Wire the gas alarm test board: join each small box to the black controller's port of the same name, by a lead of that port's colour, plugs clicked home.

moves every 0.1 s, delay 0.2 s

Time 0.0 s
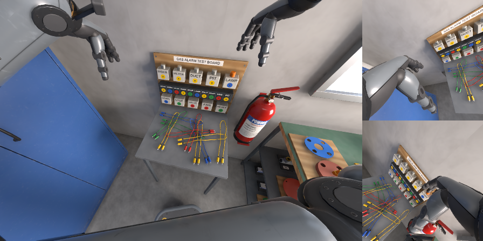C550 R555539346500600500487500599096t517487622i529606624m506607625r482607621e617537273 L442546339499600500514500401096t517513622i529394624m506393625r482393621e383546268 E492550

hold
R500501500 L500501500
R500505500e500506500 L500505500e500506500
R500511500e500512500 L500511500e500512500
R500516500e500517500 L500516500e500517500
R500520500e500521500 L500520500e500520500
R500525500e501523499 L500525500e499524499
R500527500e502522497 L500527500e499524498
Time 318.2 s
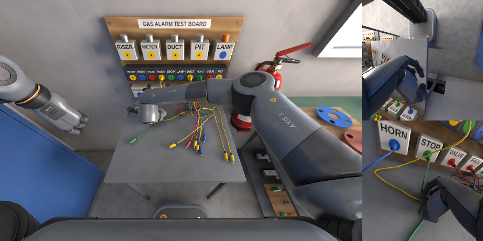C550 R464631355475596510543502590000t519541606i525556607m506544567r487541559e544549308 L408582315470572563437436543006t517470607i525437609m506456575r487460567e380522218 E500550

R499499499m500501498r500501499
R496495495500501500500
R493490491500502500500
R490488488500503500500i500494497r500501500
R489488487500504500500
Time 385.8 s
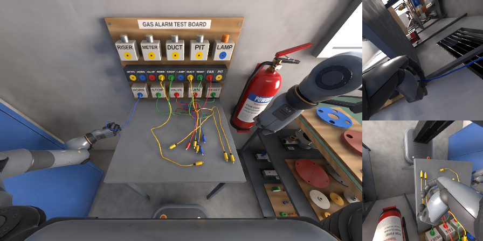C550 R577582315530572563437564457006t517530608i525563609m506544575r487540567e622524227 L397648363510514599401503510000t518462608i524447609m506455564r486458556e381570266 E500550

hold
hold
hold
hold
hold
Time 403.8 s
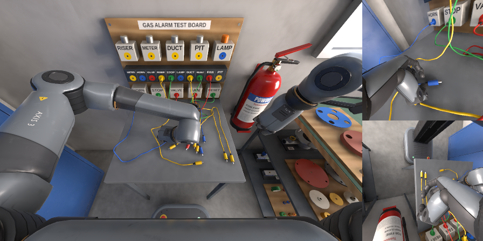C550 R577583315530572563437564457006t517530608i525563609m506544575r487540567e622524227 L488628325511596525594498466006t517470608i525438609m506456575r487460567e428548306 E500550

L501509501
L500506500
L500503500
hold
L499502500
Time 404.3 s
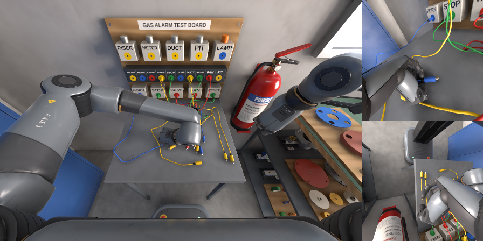C550 R577583315530572563437564457006t517530608i525563609m506544575r487540567e622524227 L489632326511596525594498467005t518469607i525438609m506456575r487460567e429550307 E500550

Lt500498501i500503500
Lt499496501i499505500
hold
Li499505500
Lt500498501i500505500
Lt500498501i500505500
Lt500497501i500505500
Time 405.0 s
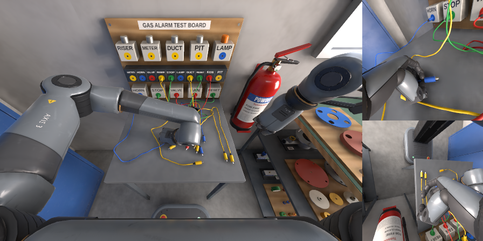C550 R577583315530572563437564457006t517530608i525563609m506544575r487540567e622524227 L489632326511596525594498467000t518466607i525444609m506456575r487460567e429550307 E500550

Lt500499500i500502499
Lt501493497i500508495m500500498r500500498
Lt502487494i499513491m500500497r500500497
Lt502485493i499514490
L499497500m500500497r500500497
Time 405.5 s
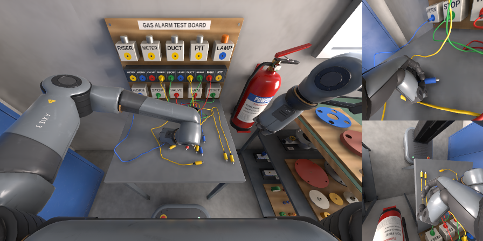C550 R577583315530572563437564457006t517530608i525563609m506544575r487540567e622524227 L489632326511596525594498467000t518464607i524448609m506456574r487460566e429550307 E500550

L500492500i499513491m500500497r500500497
L501483501t503488494i499512492m500500497
L501477501t502493497i499508495m500500497r500500497e498480499
L501475501t503495498i500506496m500500497e502475499
L501477502m500500497r500500497e500478498
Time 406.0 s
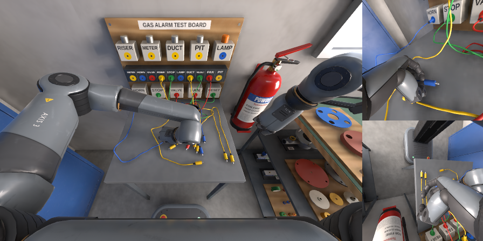C550 R577583315530572563437564457006t517530608i525563609m506544575r487540567e622525227 L489627326511596525594498467000t516462606i524449608m506456569r487460561e429545306 E500550

L501486502m500500497r500499497
L500496500m500500497
hold
Lm500499498r500499499
L499498500500499499500
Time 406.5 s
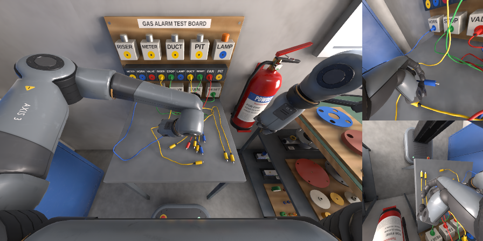C550 R577582315530572563437564457006t517530608i525563609m506544575r487540567e622524227 L489618326511596525594498467000t516463607i524448609m506456565r487459557e429538306 E500550

L494488504498495497500
L488477509494491493500
L481473516492486488500
L476474520490482485500
L474475523490479482500
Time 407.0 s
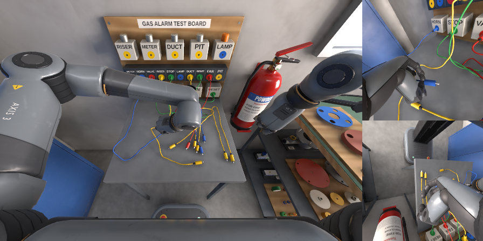C550 R577582315530572563437564457006t517530608i525563609m506544575r487540567e622524227 L486611329516597521597489476000t516463607i524448609m506455563r487458556e419535302 E500550

L473477523491478480500t502493498i499508496r500499500
L473480523493478478500t503492497i500509495
L474482524495477477500t503490496i499510494
L474483525497477477500t503488494i499512492
L475484526499477477500t504487493i499513491
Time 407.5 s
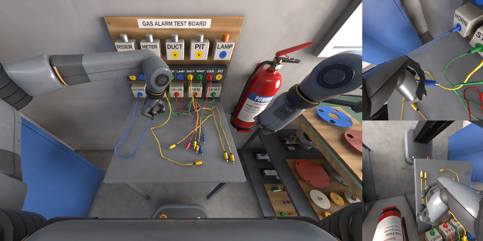C550 R577582315530572563437564457006t517530608i525563609m506544575r487540567e622524227 L473598342544588517587454519000t516463607i524449609m506455563r486457556e400536291 E500550

L476486527501477478500t504485493i499514490
L477488528503478479500t505487494i499513491
L480490529504480481500t504490495i499510493
L483492530504482484500t504493497i499508495m500500502r500501501
L487494530503488490500t504496499i500505497m500501503r500501503
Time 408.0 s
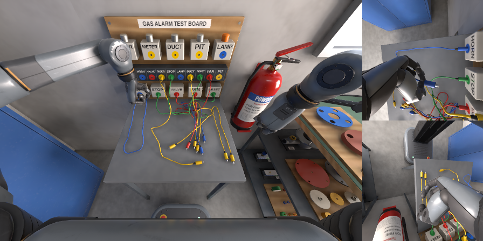C550 R577582315530572563437564457006t517530608i525563609m506544575r487540567e622524227 L460589358564565541545425548000t514462607i524450609m506455563r486457556e389541281 E500550

L490496530502495496500t504497499m500501505r500502504
L495499526501499499500m500501504r500501504
L498501520
L499501511m500500502r500500502
hold
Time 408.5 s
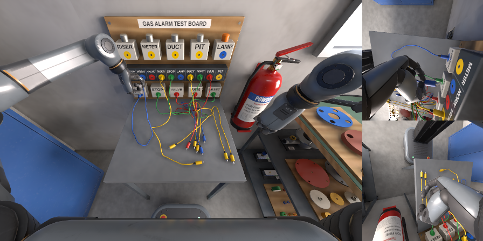C550 R577582315530572563437564457006t517530608i525563609m506544575r487540567e622524227 L455586374565555553527418551000t515463608i524449609m506456568r487459561e392543285 E500550

L500499500501499500500
hold
Lm500500499r500500499
hold
L501501502500502501500
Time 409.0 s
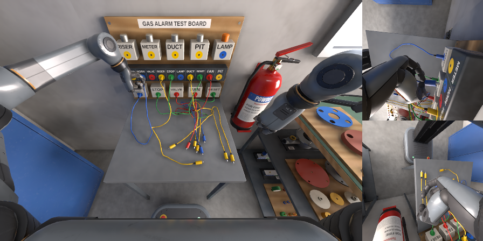C550 R577582315530572563437564457006t517530608i525563609m506544575r487540567e622524227 L454586376565554554527418550000t515463608i524449609m506456570r487459562e392544285 E500550

L501502504501504502500
L501502503
L501501501
L500500500500501500500
hold
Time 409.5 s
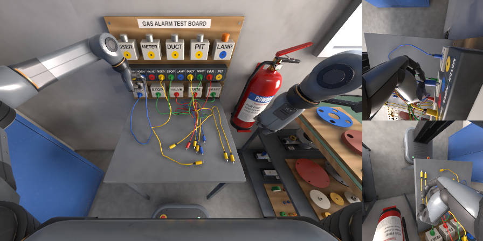C550 R577582315530572563437564457006t517530608i525563609m506544575r487540567e622524227 L455587377566555552530418549000t515463608i524449609m506456569r487459561e394544287 E500550

hold
L500500501
L500500502
L500500503
L500499505
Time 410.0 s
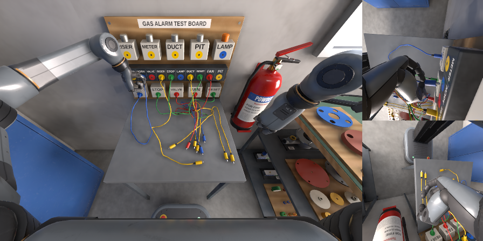C550 R577582315530572563437564457006t517530608i525563609m506544575r487540567e622524227 L455587378566555551531418548000t515463608i524449609m506456569r487459561e394544287 E500550

L500499505
L499499503
L497498502502499501500
L496497501503499501500
L494496501503499501500t502495498
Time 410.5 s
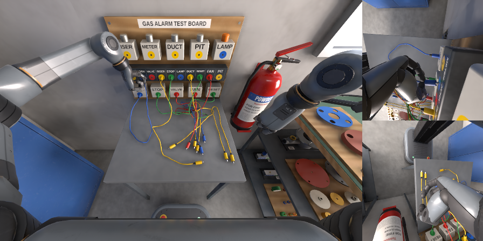C550 R577582315530572563437564457006t517530608i525563609m506544575r487540567e622524227 L454587379566555552531418548000t516463608i524449609m506456569r487459561e395544288 E500550

L493496501504499501500
L493495501504499502500
L494495502504499502500t503494497
L496496502i499506496
Lt503493497i499507496
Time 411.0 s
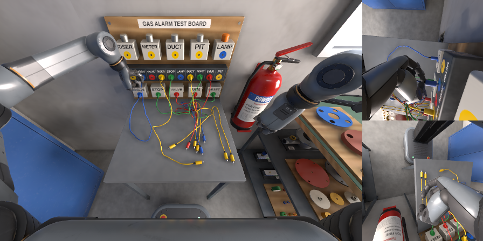C550 R577582315530572563437564457006t517530608i525563609m506544575r487540567e622524227 L452585379563553556533416543000t515463608i524449609m506456569r487459561e392543285 E500550

Lt503492496i499508495
hold
hold
L499499503t504490495i500509494m500500499r500500499
L499499505
L499499507i499510493m500500498
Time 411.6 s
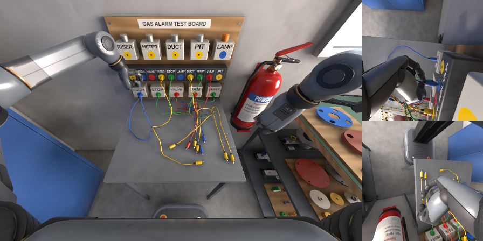C550 R577582315530572563437564457006t517530608i525563609m506544575r487540567e622524227 L451584379563553557533416543000t515463608i524449609m506456569r487459561e392542285 E500550

L499499509t504489494i499511493r500499499
L499498509
L499497508501499500500t504488494i499512492r500499499
L500497509
L501498509t505487493i499513491m500499499r500500498
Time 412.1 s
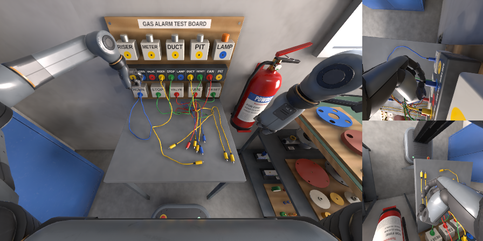C550 R577582315530572563437564457006t517530608i525563609m506544575r487540567e622524227 L451584381563553556533416543000t515462608i524449609m506456567r487458560e393543287 E500550

L501499509
L501500509t505487492i499515490m500499498
L500500505
L499499502t505486492i499516490m500500498r500499499
L499499501
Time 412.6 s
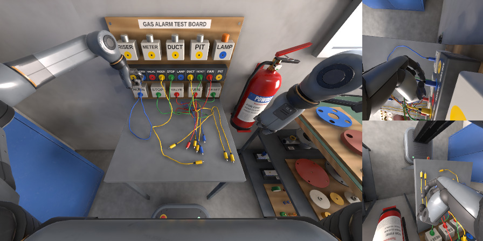C550 R577582315530572563437564457006t517530608i525563609m506544575r487540567e622524228 L451584382563553557532416543000t515461607i524448609m506455565r487458558e393543287 E500550

L499499500
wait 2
Lt505487492i499513490m500500501r500501500
Lt504495496i500504495m500501505r500502504
Lt503505499i501493499m500502508r500500506
Lt503508500i501489500m500500506r500502508
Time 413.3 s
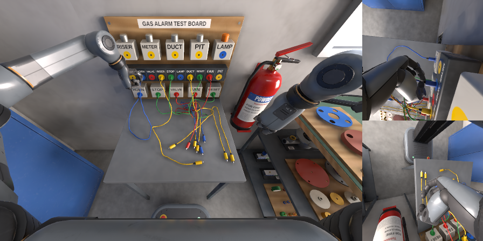C550 R577582315530572563437564457006t517530608i525563609m506544575r487540567e622524227 L451584380563553557532416543000t515462608i524449609m506455564r486457557e393543286 E500550

Lt503509501i501488501m500499506r500501507
Li501493501m500499504
Lt501504501i500498500
Lt500501500
Lt500499500i500501500
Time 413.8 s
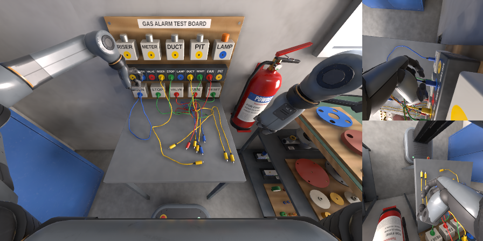C550 R577582315530572563437564457006t517530608i525563609m506544575r487540567e622524227 L451584381563553558532415542008t518470608i525436609m506456574r487459567e393543286 E500550

Lt499499500
L499499498
L497497495
L494494490e492492490
L491492483
L496492474t500505500i500494500
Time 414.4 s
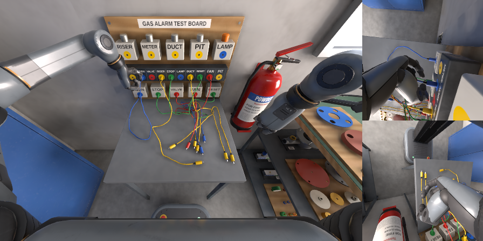C550 R577582315530572563437564457006t517530608i525563609m506544575r487540567e622524227 L449583378563553558532415542007t517470608i525437609m506456574r487459567e391541283 E500550

L506494465
L518499462497496497500
L528505461491487493500
L533510464486480490500
L533512468482476488500
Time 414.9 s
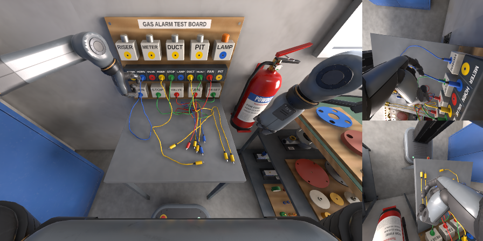C550 R577582315530572563437564457006t517530608i525563609m506544575r487540567e622524227 L455582360560553560524417550014t517475608i526432609m506456574r487459567e384538274 E500550

L532513471480474488500
L530512475479474489500
L530513477477474490500
L529513479476475491500
L528513480475475493500e509503513
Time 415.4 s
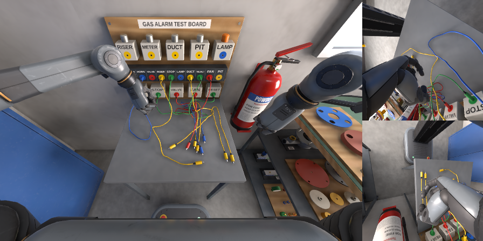C550 R577582315530572563437564457006t517530608i525563609m506544575r487540567e622524227 L472589345542566562476442578015t517475608i526432609m506456574r487459567e386541277 E500550

L526513482475475494500e511504514
L526513483475475496500
L526514484473475497500
L526515485473476498500
L526516485472476499500
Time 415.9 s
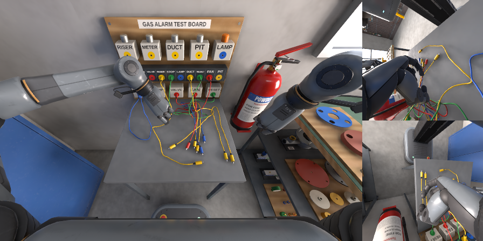C550 R577582315530572563437564457006t517530608i525563609m506544575r487540567e622524227 L486597334524589539435485574015t517475608i526432609m506456574r487459567e392544285 E500550

L526517485472477500500
L526519485472478501500
L525520486473479502500
L524522487474480503500
L522523488476483504500
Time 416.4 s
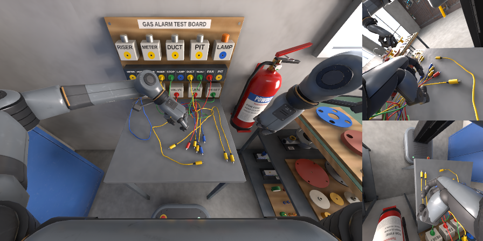C550 R577582315530572563437564457006t517530608i525563609m506544575r487540567e622524227 L500608324515599495409516539015t517475608i526432609m506456574r487459567e400552293 E500550

L520523489479486503500
L516523491486490502500
L510523493
L506518496
L502509498
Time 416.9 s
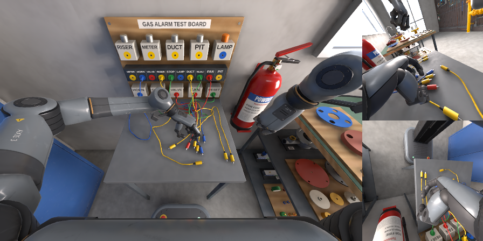C550 R577582315530572563437564457006t517530608i525563609m506544575r487540567e622524227 L510620318515593467403519511015t517475608i526432609m506456574r487459567e408560297 E500550

L500502499500500500500
L500499500
L500499500
L498501498500503500500
L495503493500506500500
L494507492500506500500
